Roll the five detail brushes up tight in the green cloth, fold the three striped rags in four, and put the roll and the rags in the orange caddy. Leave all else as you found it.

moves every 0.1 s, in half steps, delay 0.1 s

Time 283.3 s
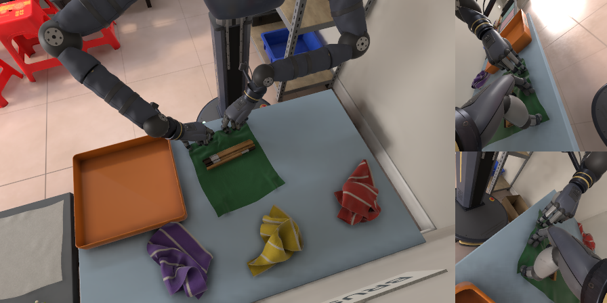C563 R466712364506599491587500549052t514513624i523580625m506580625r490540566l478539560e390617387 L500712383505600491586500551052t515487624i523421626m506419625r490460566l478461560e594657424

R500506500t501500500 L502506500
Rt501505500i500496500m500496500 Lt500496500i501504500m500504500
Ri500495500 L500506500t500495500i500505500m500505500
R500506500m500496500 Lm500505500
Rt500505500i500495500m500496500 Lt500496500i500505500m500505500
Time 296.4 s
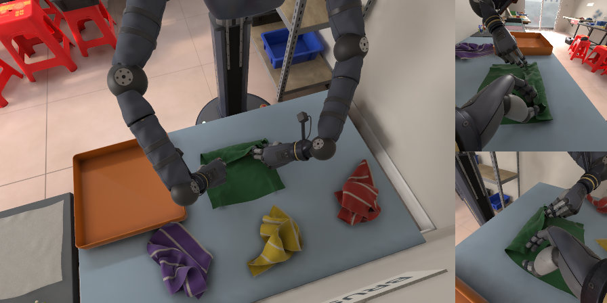C563 R477707338475587543590504544029t515525624i524569626m506568625r490540566l478539560e433628362 L521707356467577555589505546023t515472624i523432625m506436625r490459562l478460556e585647408

Lr500500502
Lr500500502l500500501
L502500500
R498498500 L504500501l500501501
R498496500 L506498501
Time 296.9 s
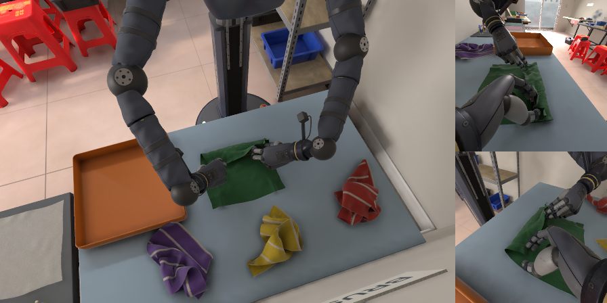C563 R476707338475587543590504544030t515524624i524569626m506570625r490540566l478539560e433628362 L521707356467577555589505546030t515476624i524431625m506431625r490459565l478460559e585647408

R498496500 L505498503
R498496500 L505498503l501500500
R497496497 L506498501
R499496498 L506498501
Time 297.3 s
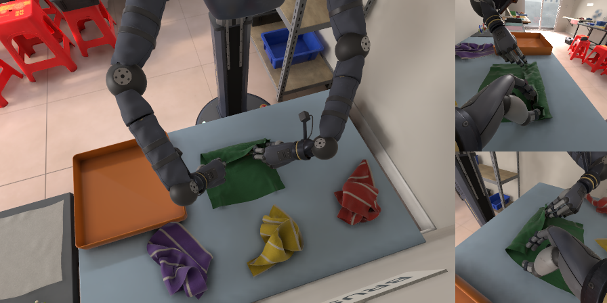C563 R476706338475587543590504544030t515524624i524569626m506570625r490540566l478539560e432627362 L523707357467577555589505546030t515476624i524431625m506431625r490459566l478461559e586647408

R499494498 L506498501
R499492498498500500500 L506494501498500500500
R499488496496500499500t500493500i500507500m500507500 L509488498494500499500t500508500i500492500m500492500
R501482494492502498500t500488500i500513500m500512500 L509482496491502496500t500512500i500487500m500487500e523488499
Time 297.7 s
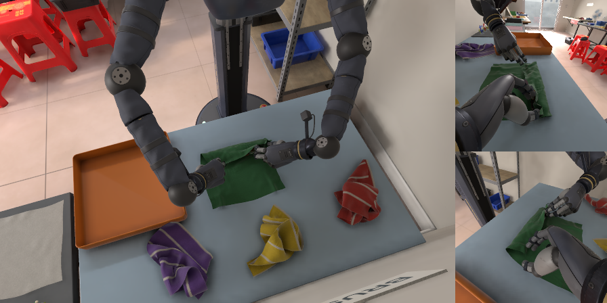C563 R475705337475587542590504544030t515524624i524569626m506570625r490540566l478539560e432627361 L524706357467577555589505546030t515476624i524431625m506431625r490459566l479461559e588647409

R502476490489504495500 L512478494487504493500m500489500e529484500
R503472488487504493500t500493500 L512472493485504493500e530484503
R505470487485504493500 L513470489481504492500e530484503
R505472487483506492500e464474504 L511470486478504491500e528482502
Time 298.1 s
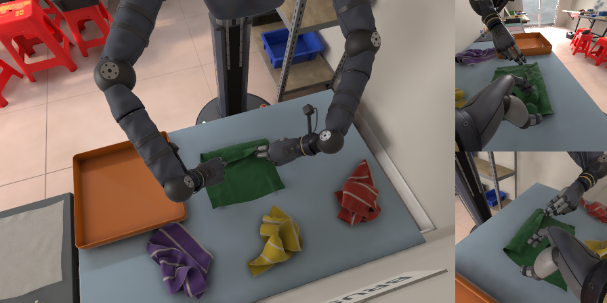C563 R476701335479591536591505542053t515513624i524582626m506581625r490540566l478539560e426623362 L526702355472583548590505544054t515487624i524419625m506419625r490459566l479461559e594644409

R505478487481506492500 L510476484476506488500e523482499
R505484487481506492500 L506480483476506488500e519482498
R505488487480506489500 L504484481474506488500
R505490489480506489500 L503488478473506485500
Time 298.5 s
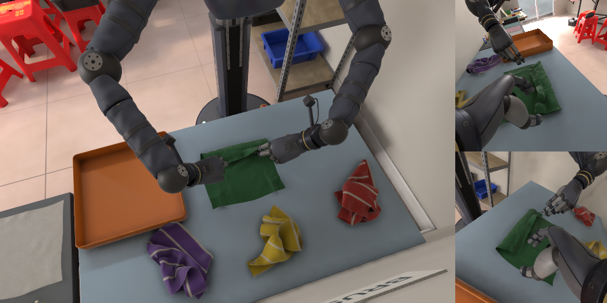C563 R478696332485596524593505537055t515512624i524582626m506582625r490540566l478539560e419618363 L529697351481592534592505539054t515488624i524418625m506418625r490459566l479461559e599640409

R506494491480506489500 L503492480473506485500
R507494489482506490500 L503490480473506485500
R507496489484504490500 L502490482474506488500
R506496491485504493500 L502494484480506489500
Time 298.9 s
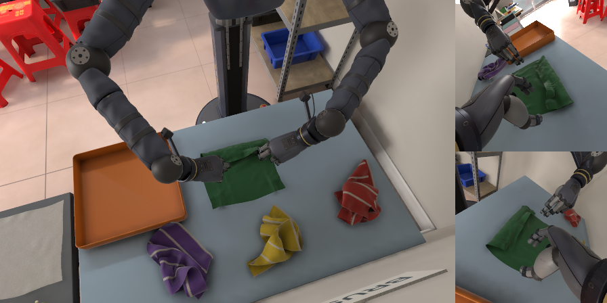C563 R479694329494599510595503533055t515512624i524582626m506582625r490540566l478539560e412617367 L530695346492599514594502534054t515488624i524418625m506418625r490459566l479461559e601637409

R503496495487504493500 L501496488484504490500
R503498497491502494500 L500496492489504493500
R500500498495502497500 L501498496493502496500
hold
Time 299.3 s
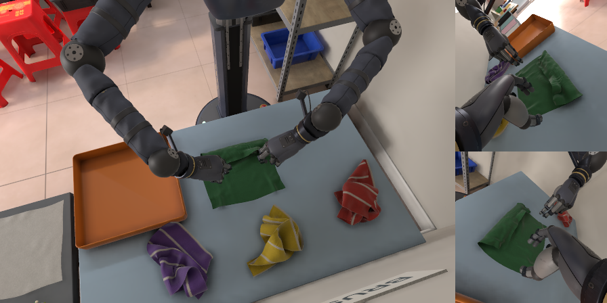C563 R480694327499600501595500530055t515512624i524582626m506582625r490540566l478539560e409617369 L530694342499600502595500530054t515488624i524418625m506418625r490459566l479461559e602636408

hold
hold
R501500504t500507500i500492500m500495500 L498502501t500493500i500505500m500505500
R502502509500502500500i500490500 L495502505500498500500
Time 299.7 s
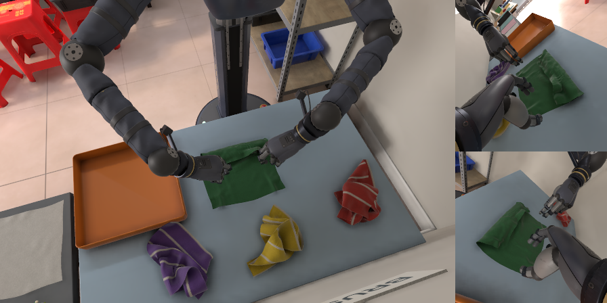C563 R480694326500600500596500529054t515512624i524582626m506581625r490540566l478539560e408617369 L531694342500600501595500530054t515488624i524418625m506418625r490459566l479461559e602636408

R503506515500504500500i500495500m500495500 L490506510500496500500i500505500m500505500
R503508521500506500500t500504500i500496500m500495500 L485508513500496502500t500496500i500505500m500505500
R506512528500506500500t500504500m500495500 L479512518500494502500t500496500i500504500m500505500
R507514532500508500500i500496500m500499500e486496509 L477512521500492500500t500501500i500501500m500501500
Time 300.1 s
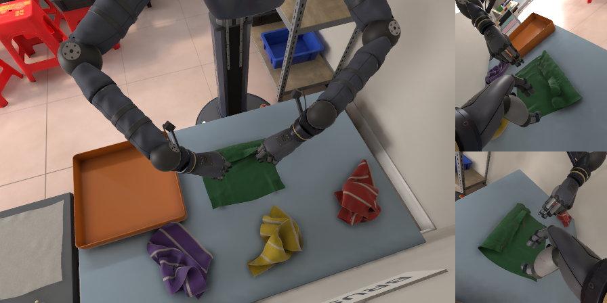C563 R481695330500600500596500526040t515519625i524574626m506575625r490540566l478539560e407617370 L528695344499600500595500533040t515481624i524425625m506425625r490459566l479461559e602637409

R508514537500510500500i500499500m500498500e486494509 L472514522500492500500t500496499i500502500m500502499
R508514537500510500500 L472516522500492500500t500499500m500501500
R508516537500510500500 L472516524500492500500t500495499m500503500
R508516537500510500500 L472516522498494500500t500491498i500504499m500505499r500500497l500500498
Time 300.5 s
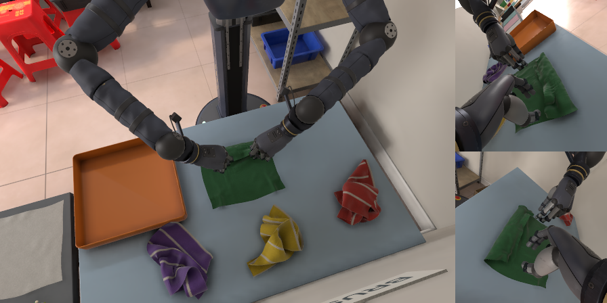C563 R483698338499600500598501520035t515522625i524572626m506572625r490540566l478539560e404617372 L522699349500600501592500538035t515478624i524428625m506428625r490459566l479461559e602639411

R507518530500508498500 L478518517500494500500t500501500i500499500m500499500r500501500l500500501e495508503
R507520524500506498500 L482520514500494500500i500500501m500499501l500500501
R505518515500506500500 L486518507i500499501r500500502
R504516511 L490516506500498500500
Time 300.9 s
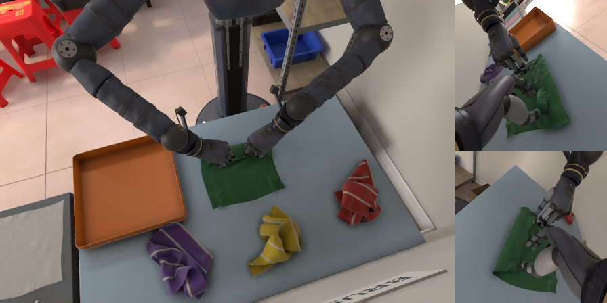C563 R484702344500600500599500514035t515522625i524572626m506572625r490540566l478539560e402618374 L517703353500600500591500542034t515477624i524428625m506428625r490460566l479461560e600642411

R503514505 L496514501
R502510500 L500512500
R502504499
hold
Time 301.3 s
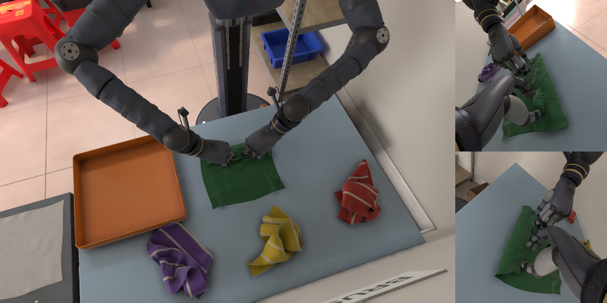C563 R485705345500600500599500513035t515522625i524572626m506572625r490540566l478539560e402619375 L516705353500600500590500543035t515478624i524428626m506428626r490460566l479461560e599643412

R500500500
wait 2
R500500498 L500500498
R500502498 L501502496
R501504496500502500500 L501504496
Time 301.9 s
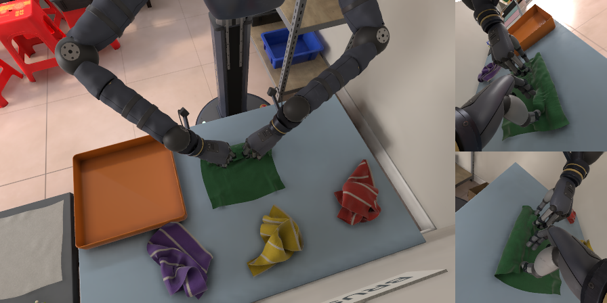C563 R485705345500600500599500513035t515522625i524572626m506572625r490540566l478539560e402619374 L517705353500600500590500543035t515478624i524428626m506428626r490460566l479461560e599643412

R501506494 L501504494500498500500
R502506492 L502506492
R502506492 L502508492
R502508492 L501508494
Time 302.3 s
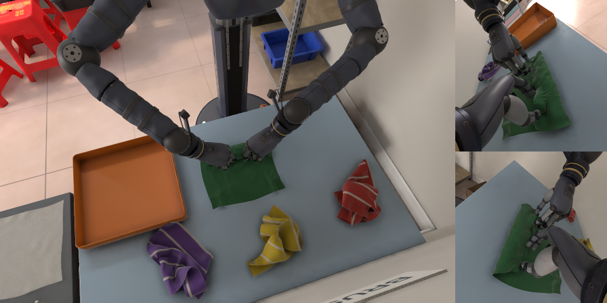C563 R485707343500600500599500512035t515522625i524572626m506572625r490540566l478539560e403620374 L517707351500600500590500544035t515478624i524428626m506428626r490460566l479461560e598643412

R501510494 L501508494
R501510496 L501508494
R501510496 L501510496
R501510496 L500510498
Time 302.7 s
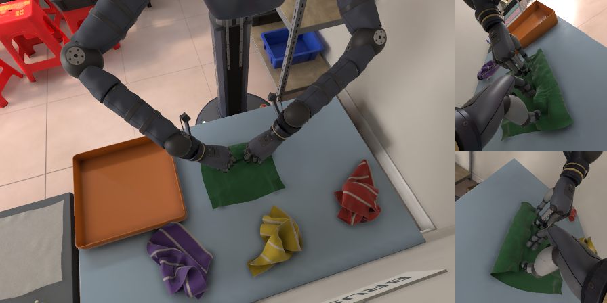C563 R486709342500600500599500512035t515522625i524572626m506572625r490540566l478539560e405621374 L517709350500600500590500544035t515478624i524428626m506428626r490460566l479461560e597644411

R500508498 L500510498
R500506500 L500506500
R500504500 L500504500
hold
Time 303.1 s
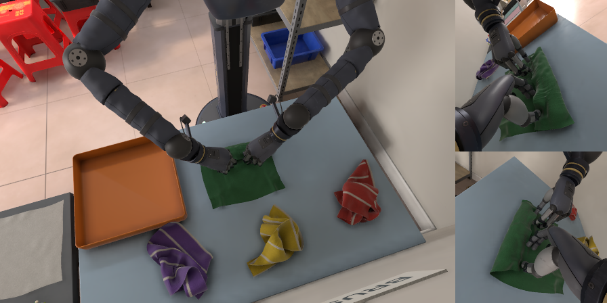C563 R486710341500600500599500512035t515522625i524572626m506572625r490540566l478539560e405623373 L517710350500600500590500544035t515478624i524428626m506428626r490460566l479461560e596645411

hold
hold
R500496498 L502496499
R503492497 L503492497
R504486491 L504486491498500500500
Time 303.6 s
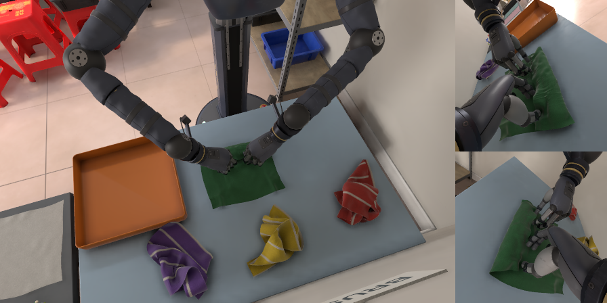C563 R486710341500600500599500512035t515522625i524572626m506572625r490540566l478539560e406623373 L517710349500600500590500544035t515478624i524428626m506428626r490460566l479461560e596645411

R504482484t500496500i500504500m500504500 L505482487498502500500t500504501i500496500m500496500
R503480476498498500500t500490500i500510500m500510500 L509480479t500510501i500490500m500490500
R505482470498494500500e513492487 L510482474500504500500t500509500
R506486464500492500500 L513486468500506500500
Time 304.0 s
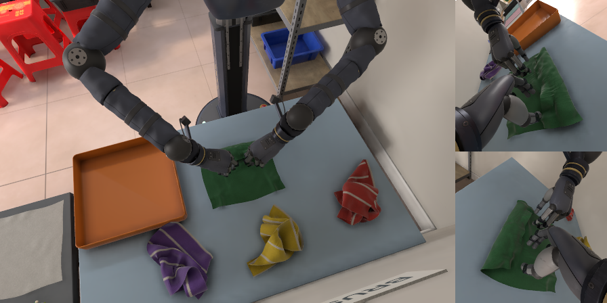C563 R486706337500600500599500513047t515516625i524578626m506578625r490540566l478539560e406622372 L519706346500600499590500543047t515484625i524422626m506422626r490460566l479461560e596643410

R505492460500492500500 L515490462500508500500
R506496456500490500500 L517494461500508500500
R504498456500490500500 L519498461500508500500
R506498456500490500500 L517500463500510500500
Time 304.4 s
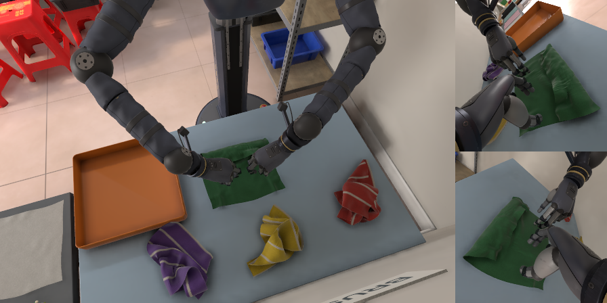C563 R488705328500600500598500520054t515512625i524582626m506582625r490540566l478539560e412622369 L522705338500600500593500537054t515488624i524418626m506419626r490460566l479461560e593640406

R506500456500490500500 L517500461500508500500
R506504458500490502500 L517504463500506500500
R507510461500492502500 L516510465500506500500
R508516465500494500500 L513516468
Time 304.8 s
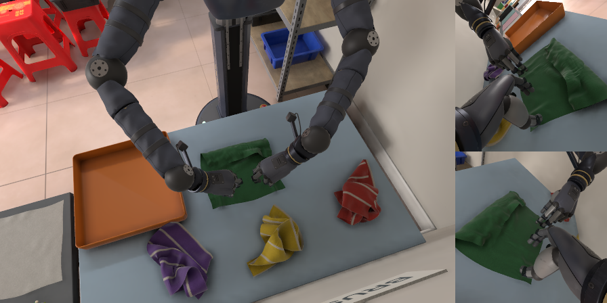C563 R489705319500600500596500527054t515512625i524582626m506582625r490540566l478539560e420625365 L526705330500600500595500532054t515488624i524418626m506419626r490460566l479461560e587639402

R507518471 L510518474498504500500
R505518479 L507518479
R504518484 L504516484
R502512492 L504512491
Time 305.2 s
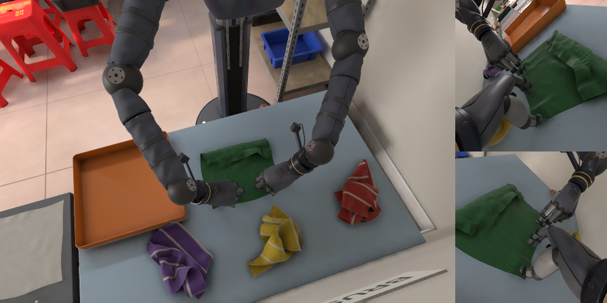C563 R490709313500600500596500529054t515512625i524582626m506582625r490540566l478539560e430628363 L528709324499600499596501530054t515488624i524418626m506419626r490460566l479461560e579638399

R501506496 L503506495
R502502499 L500502498
hold
hold
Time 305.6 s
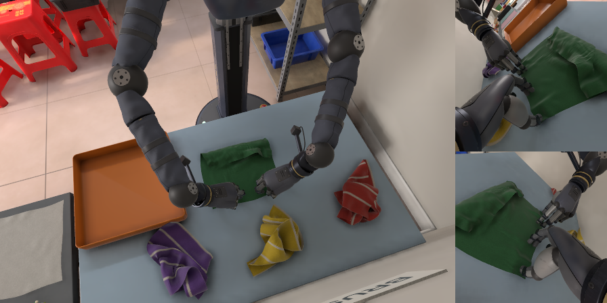C563 R491711312500600500596500529054t515512625i524582626m506582625r490540566l478539560e432629363 L528710323500600499596501530054t515488624i524418626m506419626r490460566l479461560e576638398

hold
R498502500 L500502502
R500506500 L498508501
R500508500 L498512501
R500508500 L498510501
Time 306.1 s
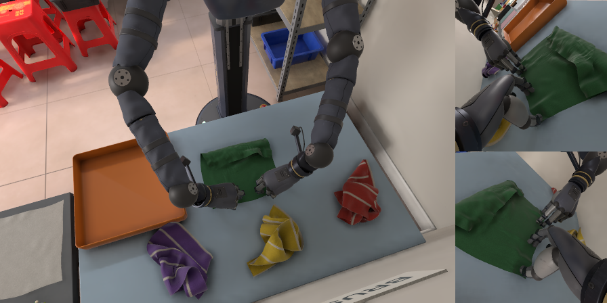C563 R490711312500600500596500529054t515512625i524582626m506582625r490540566l478539560e433630363 L528712323500600499595500530054t515488624i524418626m506419626r490460566l479461560e576638398

R500506500 L498508500
R502506500 L500508500m500499500
R502510500
R500510500 Lm500498500
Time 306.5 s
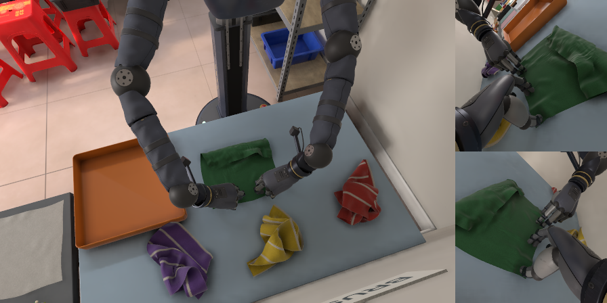C563 R491712312500600500596500529055t515511625i524581626m506581625r490540566l478539560e434630363 L528712323500600499596501530055t515489624i523419626m506419625r490460566l479461560e574638398

Rt500507500i500495500m500495500 Lt500494500i500505500m500505500
R500508500 L500508500m500505500
hold
Rt500505500i500495500m500495500 Lt500495500i500505500m500505500
Rt500504500i500495500m500495500 Li500505500m500505500
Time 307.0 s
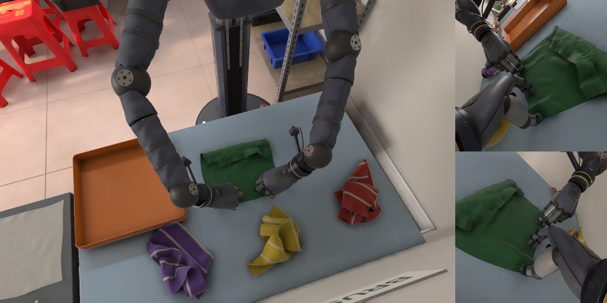C563 R491712312500600500596500529047t515516625i524579626m506577625r490540566l478539560e434630363 L528712323500600499596501530048t515485624i524421626m506423625r490460566l479461560e574638398

Rt500504500i500494500 Lt500496500m500505500
Rt500504500m500495501 Lt500496500i500506500m500505500
R496506501t500505500i499493500 Lt500496500m500505500
Rt500505500i499493499m500495500 L502506500t500496500i500507499m500505500
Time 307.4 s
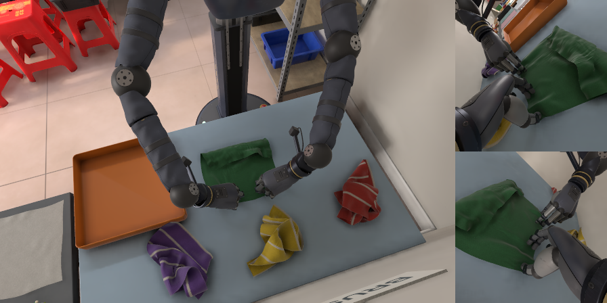C563 R491712312500600500596500529041t515519625i524577626m506572625r490540566l478539560e434630363 L527712323500600499596501530042t515482624i524423626m506429625r490460566l479461560e574638398

R498508500t500505500i500493500m500494500 L504506501502500499500t500496500i500507499m500505500
R498508500t500505500i500493500m500494500 Lt500496500i500507499m500505500
Rt500505500m500494500 L502506500t500496500i500505500m500505500
Rt500505500i500493500m500494500 Lt501496500i500504500m500505500
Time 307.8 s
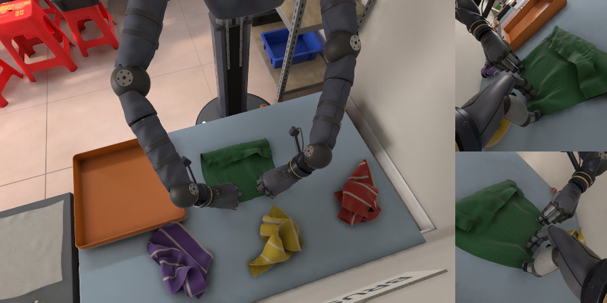C563 R491712312500600500596500529029t515524625i524569626m506567626r490540566l478539560e434630363 L528712323500600500596500530032t514479624i524429625m506434625r490460566l479461560e574638398

Rt500505500i500493500m500496500 L502508500t501495500i500504500m500506500
Rt500506499i500493499m500499499 Lt500495500i500505500
Rt500505500i500492499 Lt500496500i500504500m500501499
R494508499500500502500t500505500i500493499 Lt500495500i500504500
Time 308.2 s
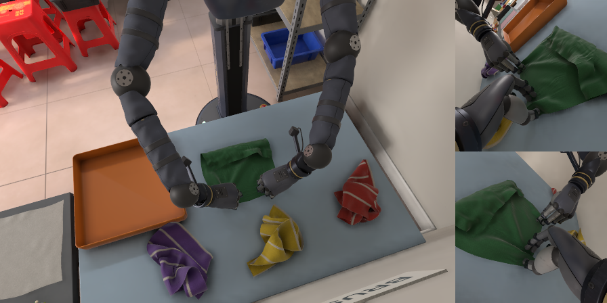C563 R491712312501600500596499529018t515529625i524561626m507565626r490540566l478539560e434630363 L527712323500600499596501529023t515474624i524435625m506437626r490460566l479461560e574638398

R496508499t500504500 Lt500496500i500505500
Rt500505500i499499499 Lt500496500
R496510499t500505500 L502510500t500495500i500506500
Rt500505500 Lt500495500i499502499
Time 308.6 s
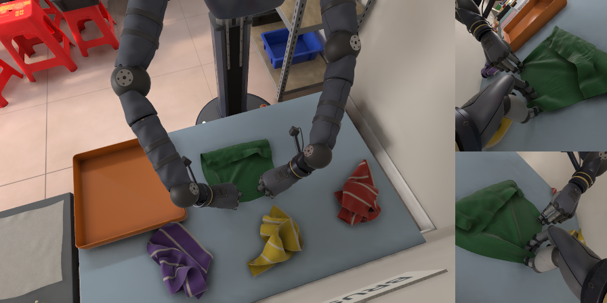C563 R491712312501600499596500529011t515535624i524558626m507564625r490540566l478539560e434630363 L527712323500600499596500530017t515469624i524437626m506438625r490460566l479461560e574638398

Rt500505500 Lt500496500
Rt500505500i500499500 L506512501t500496500
Rt500505500 Lt500496500i500501500
Rt500506500 Lt500496500i500501500
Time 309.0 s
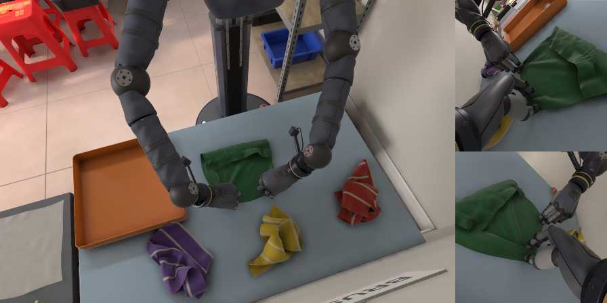C563 R491712312500600499596500529007t515540625i524560626m507564625r490540566l478539560e434630363 L527712323500600499595500530012t515464624i524438625m506438625r490460566l479461560e573638398

R498512500 L502512500t500495500
Rt500504499 Lt500495500
Rt501504498i499495499m500497500r500500499 Lt500495500
R498510500t501511496i499491498m499493498r500500497l501500497 L502510500t500493500
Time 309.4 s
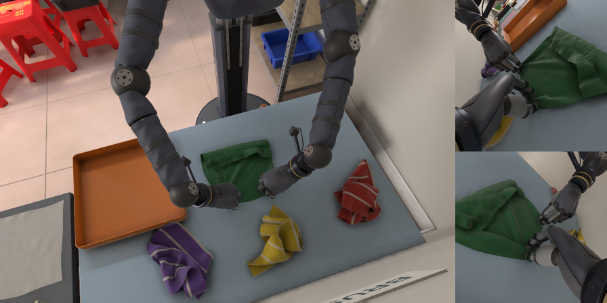C563 R491712312500600499596500529002t515545625i524560626m507564625r490540566l478539560e434630363 L527712323500600499595500530008t515461625i524437626m506438625r490460566l479461560e573638398

Rt502514495i498490497m499491497
Rr500500497 Lt500494499
Rr500500497l501500497 Lt501492497i500506499m500504499r500500499l500500499
R496512499r500500497 L500510500t501488495i499508498m500507498r500500497l500500497
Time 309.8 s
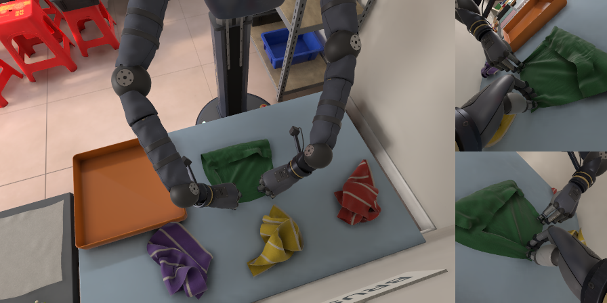C563 R491712312501600499596500529000t514548624i524557626m506561625r490540563l479539557e434630363 L528712323500600500595500530003t515456625i524438626m506438625r490460566l479461560e574638398

Rr500500497 Lt502485494i499510497m500508497l501500497
R496510499r500500497l500500498 Lr500500497
Rl500500498 Lr500500497l501499497
Rr500501498 L502510500
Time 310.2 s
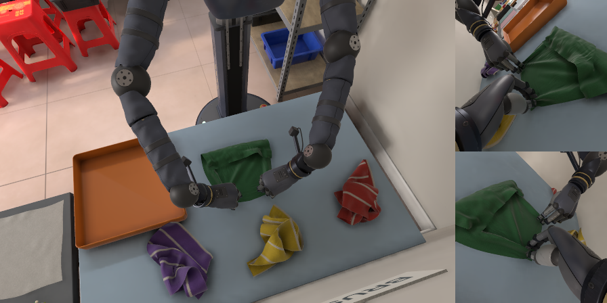C563 R491712312501600500596499529000t514548624i524558626m506561625r491540559l479539554e434631363 L527712323500600499596500530000t515452624i524442625m507440624r490460563l479461557e573638398

Rr499501498l500501498 L502512500m499507498r500500497
Li498507498r500500497l500500498
R498512500r499501499 Ll500500498
Rl500501499 L502512500r500499497l500500498
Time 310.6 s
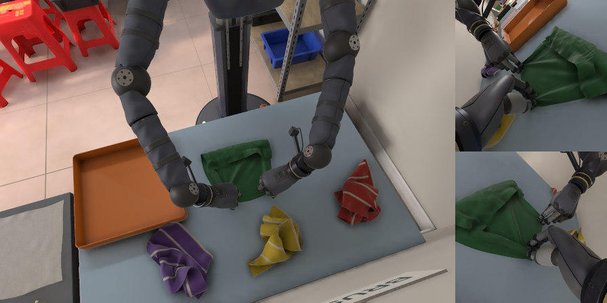C563 R491712312501600499596499529000t514548624i524558626m506561625r490541557l479540552e434631363 L527712323500600499595501530000t515452624i524442625m506440625r490460559l479460554e573638398

Rr500502499 Ll500499498
hold
R498512500l500501500 L500510498r500499499
Ll500499499
L500512500r499499499
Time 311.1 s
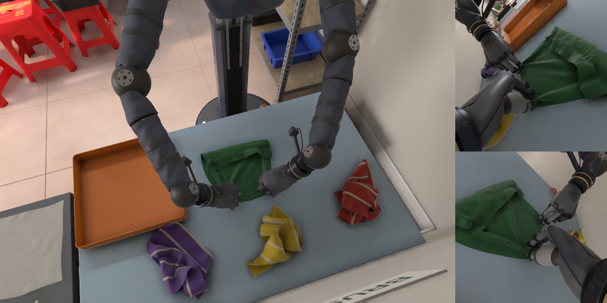C563 R491712312501600499596499529000t513548624i524557625m506561625r490543556l478541551e434631363 L527712323500600500596500530000t515453624i524442625m506441625r490459557l478459552e573638398

Lr499499499
R500510500
Lr500499499
R500512500 L500512500
L500510500
hold
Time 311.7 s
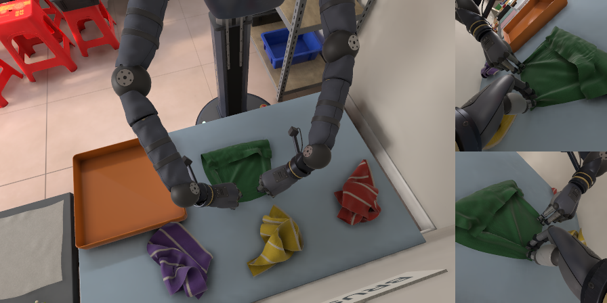C563 R492712312501600499596500529000t513547624i524556625m506561625r490543556l478542551e434631363 L527712323500600499595500530000t515453624i524442625m506441625r490457556l478458551e573638398

R500510500
L498512500
hold
hold
R500510500 L500510500
hold
hold
R500508500
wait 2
R498504501 L500504500
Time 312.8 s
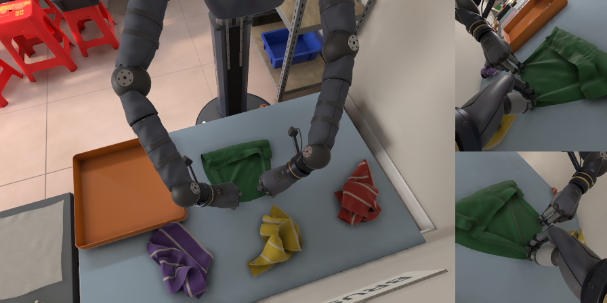C563 R492712312500600499596500529000t513547624i524556625m506561625r490543556l478542551e434631363 L527712323500600500595500530000t515453624i524442625m506441625r490457556l478458551e572638398

R497500503 L501500502
R495492505 L501492504
R492482506 L502484509
R492474508500498500500 L503476513e538494505
